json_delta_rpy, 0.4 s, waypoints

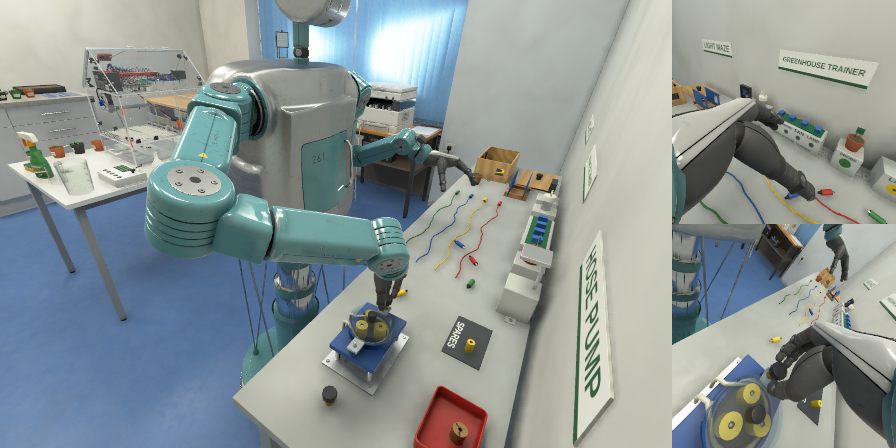R 396 -164 109, 0 -1 -100, -5 100 -1, 33, tips 14 23 124, 24 71 126, 6 71 125. L 395 343 202, 66 -40 -63, -59 -80 -11, 96, tips 15 12 123, 21 -106 124, 4 -106 125. Base. Camera 572 -658 575, -46 74 -49, 83 55 4

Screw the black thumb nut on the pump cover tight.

{"right": {"position": {"x": 0.3, "y": 1.7, "z": 0.2}, "rotation": {"roll": 0.5, "pitch": 0.0, "yaw": 50.7}, "grip": 0.35, "thumb": {"thumb_x": 1.0, "thumb_y": 0.0, "thumb_z": 0.0}, "index": {"index_x": 0.6, "index_y": 0.4, "index_z": 0.5}, "middle": {"middle_x": 0.0, "middle_y": -0.1, "middle_z": 0.0}}, "left": {"position": {"x": 0.4, "y": -0.1, "z": -0.1}}, "base": {"forward": -0.1, "left": 0.1, "turn_left": 0.0}}
